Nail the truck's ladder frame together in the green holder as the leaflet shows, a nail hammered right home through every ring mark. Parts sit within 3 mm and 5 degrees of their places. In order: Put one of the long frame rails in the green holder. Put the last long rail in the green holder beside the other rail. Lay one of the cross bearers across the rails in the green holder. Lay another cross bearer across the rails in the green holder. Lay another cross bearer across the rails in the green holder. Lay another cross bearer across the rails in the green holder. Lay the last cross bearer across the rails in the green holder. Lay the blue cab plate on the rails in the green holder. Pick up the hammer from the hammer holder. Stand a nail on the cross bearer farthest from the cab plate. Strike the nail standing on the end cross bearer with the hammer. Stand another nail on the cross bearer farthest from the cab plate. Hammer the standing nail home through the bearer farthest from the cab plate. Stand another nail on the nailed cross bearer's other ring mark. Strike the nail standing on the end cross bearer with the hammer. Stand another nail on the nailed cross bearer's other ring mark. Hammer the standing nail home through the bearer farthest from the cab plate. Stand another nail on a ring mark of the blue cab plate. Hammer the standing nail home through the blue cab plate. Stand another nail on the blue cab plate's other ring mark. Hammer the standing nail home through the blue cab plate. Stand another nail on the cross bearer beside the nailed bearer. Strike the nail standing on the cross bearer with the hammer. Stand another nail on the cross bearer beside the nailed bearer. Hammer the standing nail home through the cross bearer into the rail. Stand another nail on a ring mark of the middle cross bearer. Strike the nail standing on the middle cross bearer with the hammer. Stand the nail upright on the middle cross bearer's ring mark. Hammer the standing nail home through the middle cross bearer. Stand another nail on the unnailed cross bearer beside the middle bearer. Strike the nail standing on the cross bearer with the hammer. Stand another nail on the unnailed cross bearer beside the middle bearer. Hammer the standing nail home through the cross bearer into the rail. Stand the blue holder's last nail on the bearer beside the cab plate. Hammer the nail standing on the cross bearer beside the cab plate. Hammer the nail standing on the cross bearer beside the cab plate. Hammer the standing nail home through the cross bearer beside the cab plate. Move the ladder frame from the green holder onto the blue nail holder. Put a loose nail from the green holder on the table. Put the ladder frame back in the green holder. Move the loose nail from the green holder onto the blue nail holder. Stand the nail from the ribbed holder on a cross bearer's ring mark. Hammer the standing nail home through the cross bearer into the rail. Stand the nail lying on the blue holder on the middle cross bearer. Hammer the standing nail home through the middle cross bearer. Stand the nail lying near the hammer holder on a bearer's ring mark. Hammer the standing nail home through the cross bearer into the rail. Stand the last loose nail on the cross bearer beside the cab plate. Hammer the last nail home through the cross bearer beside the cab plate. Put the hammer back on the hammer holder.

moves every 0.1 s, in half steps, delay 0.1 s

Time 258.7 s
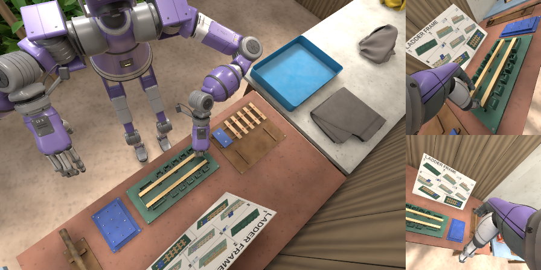C565 R427647304500600500542500409096t515488623i521606624m504606625r487607622e354641323 L512720338500600500496500600015t515474624i515432625m506456574r490459566e556665423

L558500543500536502500
L556500542500536502500
L556500542500538500500
L556500542500538500500
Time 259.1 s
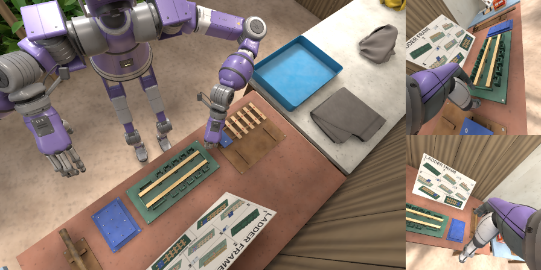C565 R427647304500600500542500409096t515488623i521606624m504606625r487607622e354641323 L524720347500600500523500597015t515474624i515432625m506456574r490459566e558657438

L556500542502536500500
L554500540502536500500
L554500540500536500500
L554502542500536502500
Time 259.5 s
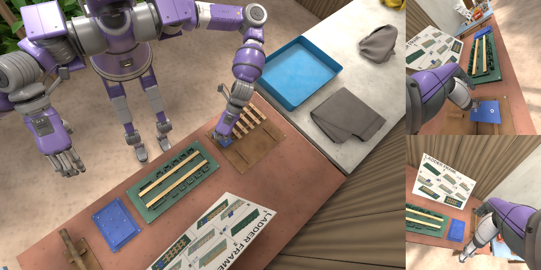C565 R427647304500600500542500409096t515488623i521606624m504606625r487607622e354641323 L536720356500600500548500588015t515474624i515432625m506456574r490459566e558652447

L554500542500538502500
L554502540500538500500
L550512538500536500500
L545524533500532500500
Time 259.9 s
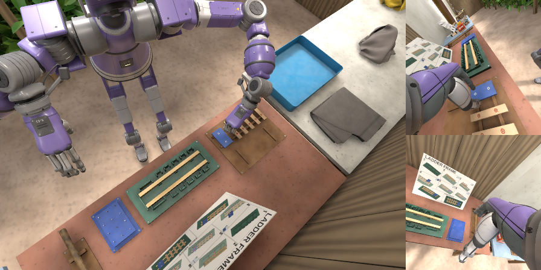C565 R427647304500600500542500409096t515488623i521606624m504606625r487607622e354641323 L548721365499600500570500572015t515474624i515432625m506456574r490459566e557651449

L530536523500520500500
L513538511502508500500
L502524502
L500510500
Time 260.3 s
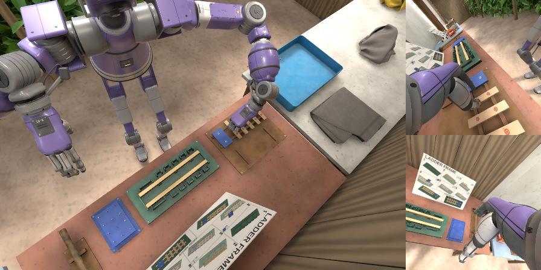C565 R427647304500600500542500409096t515488623i521606624m504606625r487607622e354641323 L552728369499600501576500565015t515474624i515432625m506456574r490459566e557653448

hold
hold
L500514500498500498500
L500532500
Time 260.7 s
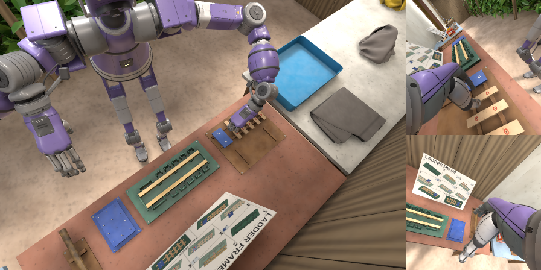C565 R427647304500600500542500409096t515488623i521606624m504606625r487607622e354641323 L552729369500600500576500565015t515474624i515432625m506456574r490459566e557653447

L500538500e502508486
L500534500
L500520498
L498508502500502500500
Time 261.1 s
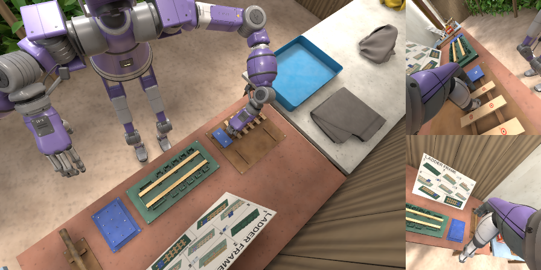C565 R427647304500600500542500409096t515488623i521606624m504606625r487607622e354641323 L552736368500600500576500565015t515474624i515432625m506456574r490459566e557655445

hold
Lt500497500i499503500
Lt500495500i500505500
Li500505500
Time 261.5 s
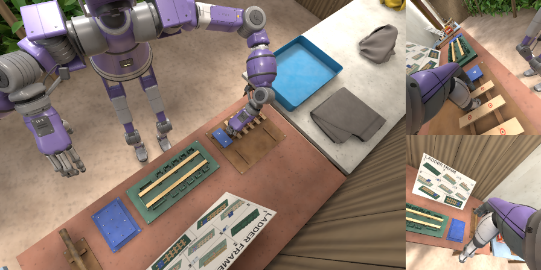C565 R427647304500600500542500409096t515488623i521606624m504606625r487607622e354641323 L552736369500600500577500564012t515472624i515434626m506456574r490459566e557655445

Lt500496500i501506500
Lt500496500i500505500
Lt500496500i500506500
Lt500497499i500504499
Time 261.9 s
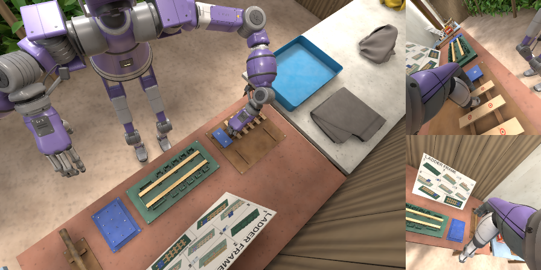C565 R427647304500600500542500409096t515488623i521606624m504606625r487607622e354641323 L552736369500600500577500564007t515469625i515439626m506456574r490459566e557655445

Lt501493498i501507497m500500497r500500498
Lr500500497
Lt501490498i502509498m500500497
Li501508498m500500497r500500497
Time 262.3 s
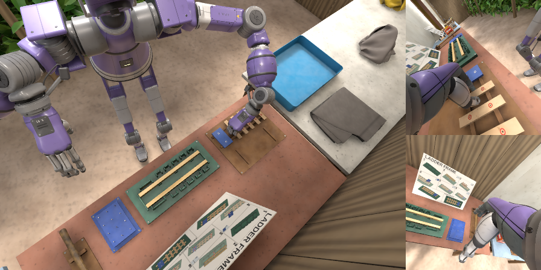C565 R427647304500600500542500409096t515488623i521606624m504606625r487607622e354641323 L552736369500600500577500564006t515468624i516440625m507456571r490459563e557655445

Lm500500497r500500497
Lm500500497
L500496500m500500497r500500497
L500476500
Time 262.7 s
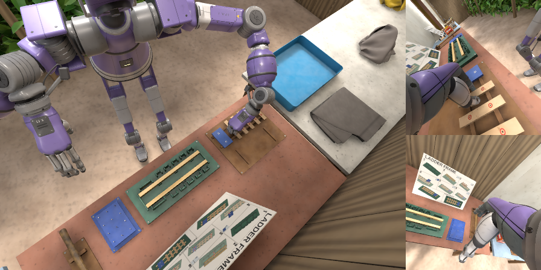C565 R427647304500600500542500409096t515488623i521606624m504606625r487607622e354641323 L552736369500600500577500564005t515468625i515440626m507456568r490459560e557655445

L500454498i501509498m500500497r500499498
L495438493
L483434486
L462454464
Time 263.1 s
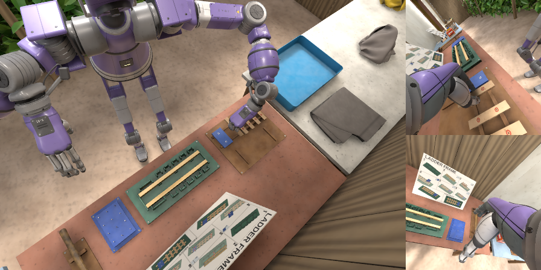C565 R427647304500600500542500409096t515488623i521606624m504606625r487607622e354641323 L550724367500600500577500564005t515468625i515440626m507456565r490458558e557651448

L440476443
L427492432500500500500
L425496429
L425498429e501520432
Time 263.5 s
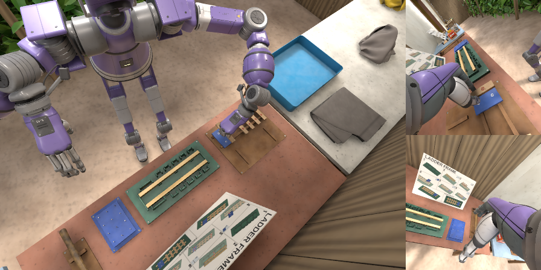C565 R427647304500600500542500409096t515488623i521606624m504606625r487607622e354641323 L536720353500600500577500564005t515468625i515440626m507456565r490458558e558656438

L427500430e500516430
L423500429e494520423
L425502431e490520424
L433508436
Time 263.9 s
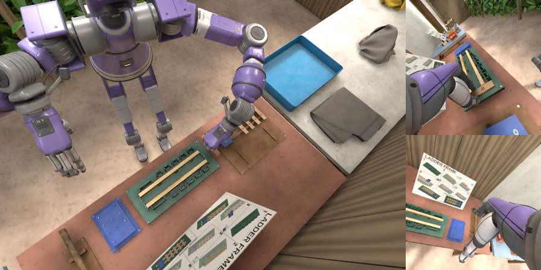C565 R427647304500600500542500409096t515488623i521606624m504606625r487607622e354641323 L520720338500600500577500564005t515468625i515440626m507456565r490458558e557659422

L442518445
L462528464
L484534484
L496524498
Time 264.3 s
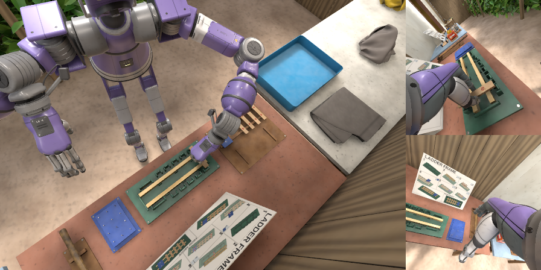C565 R427647304500600500542500409096t515488623i521606624m504606625r487607622e354641323 L511726330500600500577500564005t515468625i515440626m507456565r490458558e554664412

hold
hold
hold
L502508500
L504514500
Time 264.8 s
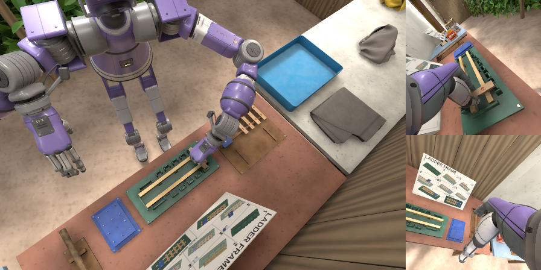C565 R427647304500600500542500409096t515488623i521606624m504606625r487607622e354641323 L511727330500600500577500564005t515468625i515440626m507456565r490458558e554665412

L504516500
L502514500
L500510500
hold
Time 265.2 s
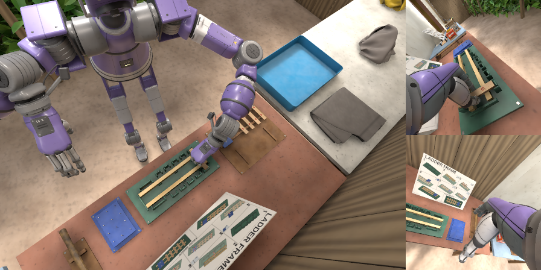C565 R427647304500600500542500409096t515488623i521606624m504606625r487607622e354641323 L512730330500600500577500564005t515468625i515440626m507456565r490458558e554666412

hold
L500502500t500493498i501508497r500499499
Lt500497499i501503499
Lt500501500i500499500r500501500
Lt500501500r500501501
Lt500502500i499498500
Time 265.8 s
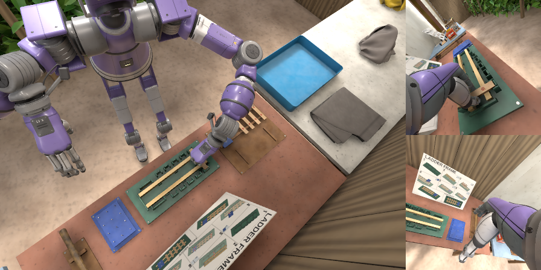C565 R427647304500600500542500409096t515488623i521606624m504606625r487607622e354641323 L512731330500600500577500564007t515469625i516439626m507456565r490458557e554666412

Lt500502500i499498500
Lt500504500i499495500m500500501
Li500495500m500499503r500501504
Lt500502499i500497499m500500504r500501506
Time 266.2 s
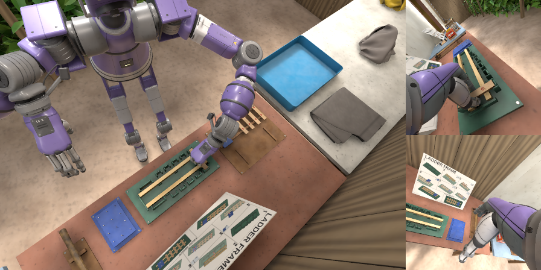C565 R427647304500600500542500409096t515488623i521606624m504606625r487607622e354641323 L512731330500600500577500564012t515472625i515435626m507456565r490459558e554666412

Lm500500504r500501506
L500498500t500499500m499499504r500500504
L500478502m499500502
L504454502t500501500i500499500m500500502
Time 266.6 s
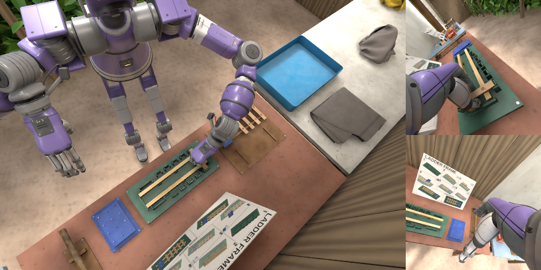C565 R427647304500600500542500409096t515488623i521606624m504606625r487607622e354641323 L512730330500600500577500564014t515473624i515433625m506455570r490460565e554666412

L522448521m500500502r500500501
L546456543m500500502e519466548
L566474562m500500502
L575490569
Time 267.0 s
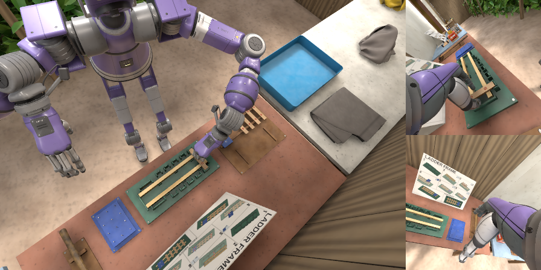C565 R427647304500600500542500409096t515488623i521606624m504606625r487607622e354641323 L518720336500600499577500564016t515474624i515432625m506456572r490460566e558659422

L579500573502498500500m500501501
L577502573m500501501
L577500573
L579500573
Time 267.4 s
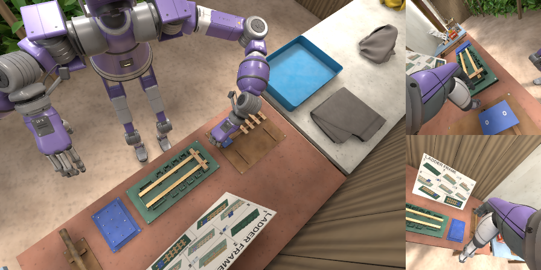C565 R427647304500600500542500409096t515488623i521606624m504606625r487607622e354641323 L535720352500600500576500565015t515474624i515432625m506457574r490460566e558655439

L577500571
L577502571
L571510566
L566522562
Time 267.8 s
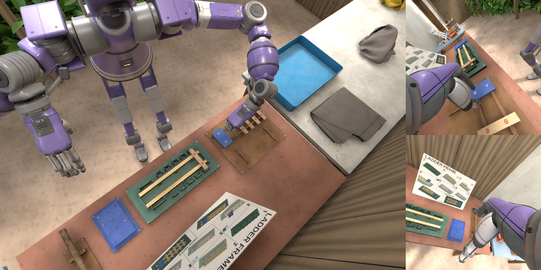C565 R427647304500600500542500409096t515488623i521606624m504606625r487607622e354641323 L552720368500600500576500565015t515474624i515432625m506457574r490460566e557650450

L544532541
L520540518
L504530504
L500512500
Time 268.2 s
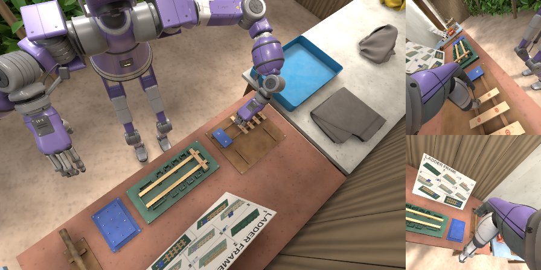C565 R427647304500600500542500409096t515488623i521606624m504606625r487607622e354641323 L559727375500600500576500565015t515474624i515432625m506457574r490460566e557651451

hold
hold
L500516500
L502532498
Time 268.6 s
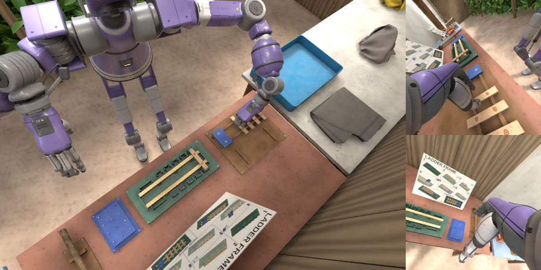C565 R427647304500600500542500409096t515488623i521606624m504606625r487607622e354641323 L559728375500600500576500565015t515474624i515432625m506457574r490460566e557651451

L502538498500500502500
L502534500
L500522500
L500508500
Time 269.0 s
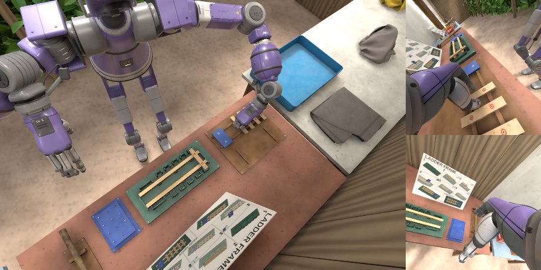C565 R427647304500600500542500409096t515488623i521606624m504606625r487607622e354641323 L560736375499600500576500565015t515474624i515432625m506457574r490460566e557654448

hold
Lt500498500i500503500
Lt500496500i500505500
hold
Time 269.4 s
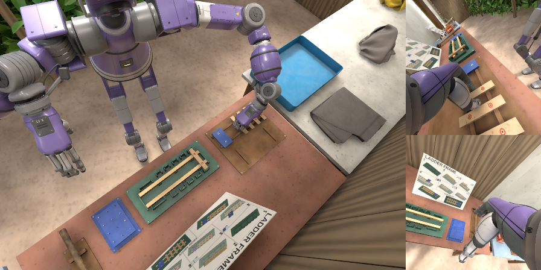C565 R427647304500600500542500409096t515488623i521606624m504606625r487607622e354641323 L560736375500600500576500565012t515473624i515434625m506457574r490460566e557654448

Lt500496500i500505500
Lt500497500i500505500
Lt500497500i500505500
Lt500501500i500501500
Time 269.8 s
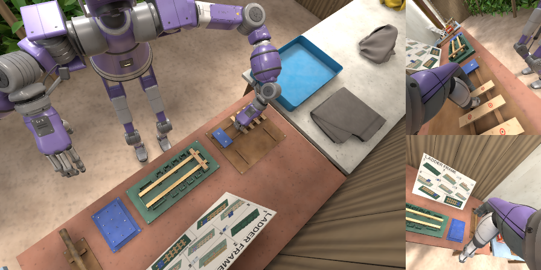C565 R427647304500600500542500409096t515488623i521606624m504606625r487607622e354641323 L560736375500600500576500565007t515470624i515439626m506457574r490460566e557654448

Lt501496499i501505498m500500499r500500499
Lt501493498i501507497m500500497r500500497
Li501506498
Lt500492498i501506498m500500497r500500497
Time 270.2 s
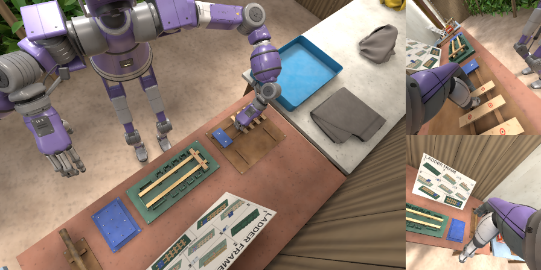C565 R427647304500600500542500409096t515488623i521606624m504606625r487607622e354641323 L560736375500600500576500565006t515469624i516440625m506457572r490460564e557654448

Lm500500497r500500497
Lm500500497
L500496500m500500497r500500497
L500472500
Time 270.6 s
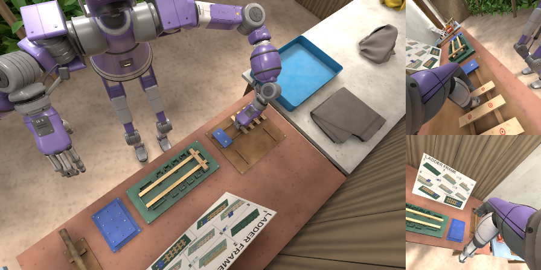C565 R427647304500600500542500409096t515488623i521606624m504606625r487607622e354641323 L560736375500600500576500565006t515469624i516440625m507456568r490460560e557654448

L498446498t501493498m500500497r500499498
L489432489
L474434477
L451456454m500499498r500499499
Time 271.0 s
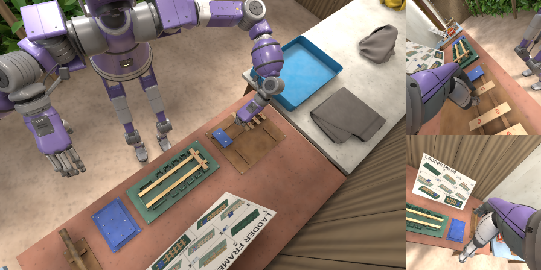C565 R427647304500600500542500409096t515488623i521606624m504606625r487607622e354641323 L557723373500600500576500565006t515469624i516440625m507456566r490459559e557650451

L429482436e508508465
L419496427
L418498423
L420500425
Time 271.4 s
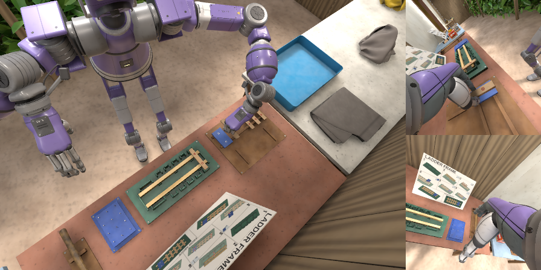C565 R427647304500600500542500409096t515488623i521606624m504606625r487607622e354641322 L541720358500600500576500565006t515469624i516440625m507455564r490458558e558653441

L418500425
L416498424
L416500424e493520419
L416500422e487516412
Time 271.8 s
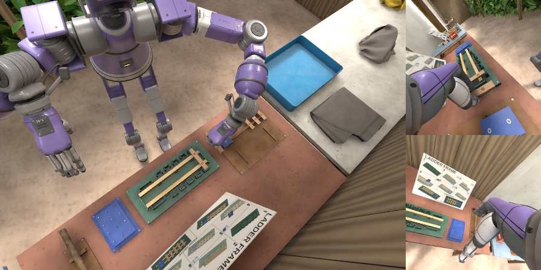C565 R427647304500600500542500409096t515488623i521606624m504606625r487607622e354641323 L523720341500600501576500565006t515469624i516440625m507455564r490458558e558659425

L418500425
L421506429
L429516436
L456528459
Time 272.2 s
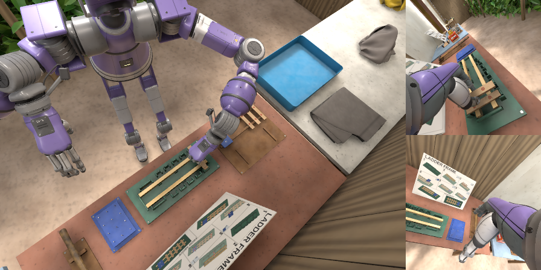C565 R427647304500600500542500409096t515488623i521606624m504606625r487607622e354641323 L506722325500600501576500565006t515469624i516440625m507455564r490458558e553663407

L480536482
L496526498
L500510500
hold
